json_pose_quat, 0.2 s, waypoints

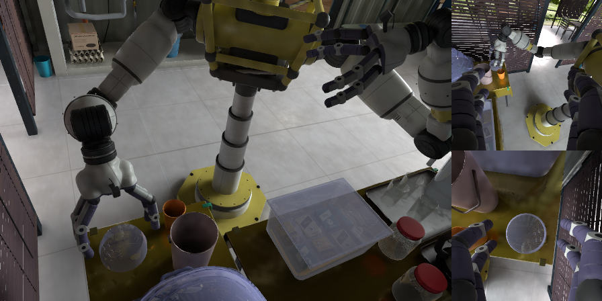R 858 -278 104, 31 27 -91, 67 -74 0, 168, tips 29 -96 235, 29 97 234, -29 96 235, -29 -96 235. L 442 202 538, 13 -86 -49, -96 -23 15, 202, tips 29 117 235, 29 -117 234, -29 -117 234, -29 117 235. Camera 1330 -9 932, -74 -2 -67, -15 98 15
{"right": {"position": [0.858, -0.278, 0.104], "rotation": [0.074, -0.912, -0.353, -0.197], "gripper": 0.168, "thumb": [0.029, -0.096, 0.235], "index": [0.029, 0.097, 0.234], "middle": [-0.029, 0.096, 0.235], "ring": [-0.029, -0.096, 0.235]}, "left": {"position": [0.442, 0.202, 0.538], "rotation": [0.361, 0.700, -0.504, 0.354], "gripper": 0.202, "thumb": [0.029, 0.117, 0.235], "index": [0.029, -0.117, 0.234], "middle": [-0.029, -0.117, 0.234], "ring": [-0.029, 0.117, 0.235]}}

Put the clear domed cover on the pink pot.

{"right": {"position": [0.858, -0.278, 0.101], "rotation": [0.074, -0.912, -0.353, -0.198], "gripper": 0.159, "thumb": [0.029, -0.091, 0.235], "index": [0.029, 0.092, 0.234], "middle": [-0.029, 0.092, 0.235], "ring": [-0.029, -0.092, 0.235]}, "left": {"ring": [-0.029, 0.117, 0.234]}}
